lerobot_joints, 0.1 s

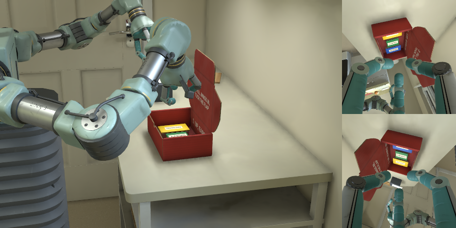R joints 80 49 -49 99 -113 106 40, 536 -189 239, 23 58 -78, -92 38 0, 35, tips 0 -26 146, 22 13 146, -22 12 146. L joints 81 47 -50 96 -114 105 39, 553 190 245, 25 -58 -78, 92 40 -1, 25, tips 0 22 144, 17 -10 144, -17 -10 144. Torso joints 335. Base. Camera 233 -1327 641, 22 90 -37, 97 -24 0
{"right_j1.pos": 79.8, "right_j2.pos": 48.6, "right_j3.pos": -48.9, "right_j4.pos": 99.5, "right_j5.pos": -113.1, "right_j6.pos": 105.6, "right_j7.pos": 40.3, "right_grip.pos": 24, "right_thumb_x.pos": 0.0, "right_thumb_y.pos": -25.6, "right_thumb_z.pos": 146.4, "right_index_x.pos": 22.2, "right_index_y.pos": 12.8, "right_index_z.pos": 146.4, "right_middle_x.pos": -21.6, "right_middle_y.pos": 12.4, "right_middle_z.pos": 146.3, "left_j1.pos": 81.2, "left_j2.pos": 47.2, "left_j3.pos": -49.9, "left_j4.pos": 95.6, "left_j5.pos": -113.5, "left_j6.pos": 105.5, "left_j7.pos": 39.4, "left_grip.pos": 18, "left_thumb_x.pos": 0.0, "left_thumb_y.pos": 22.3, "left_thumb_z.pos": 144.5, "left_index_x.pos": 17.2, "left_index_y.pos": -9.8, "left_index_z.pos": 144.0, "left_middle_x.pos": -17.3, "left_middle_y.pos": -10.1, "left_middle_z.pos": 144.0, "t1.pos": 335.0, "forward.pos": 0.0, "left.pos": 0.0, "turn_left.pos": 0.0}

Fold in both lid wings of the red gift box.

{"right_j1.pos": 80.7, "right_j2.pos": 46.5, "right_j3.pos": -48.8, "right_j4.pos": 92.9, "right_j5.pos": -109.5, "right_j6.pos": 102.0, "right_j7.pos": 20.9, "right_grip.pos": 24, "right_thumb_x.pos": 0.0, "right_thumb_y.pos": -25.7, "right_thumb_z.pos": 146.1, "right_index_x.pos": 22.2, "right_index_y.pos": 12.3, "right_index_z.pos": 146.6, "right_middle_x.pos": -22.0, "right_middle_y.pos": 12.5, "right_middle_z.pos": 146.4, "left_j1.pos": 81.8, "left_j2.pos": 45.4, "left_j3.pos": -49.5, "left_j4.pos": 90.3, "left_j5.pos": -109.9, "left_j6.pos": 101.6, "left_j7.pos": 20.5, "left_grip.pos": 16, "left_thumb_x.pos": 0.0, "left_thumb_y.pos": 22.6, "left_thumb_z.pos": 145.0, "left_index_x.pos": 17.9, "left_index_y.pos": -10.5, "left_index_z.pos": 144.4, "left_middle_x.pos": -18.0, "left_middle_y.pos": -10.4, "left_middle_z.pos": 144.5, "t1.pos": 335.0, "forward.pos": -0.1, "left.pos": 0.0, "turn_left.pos": 0.0}
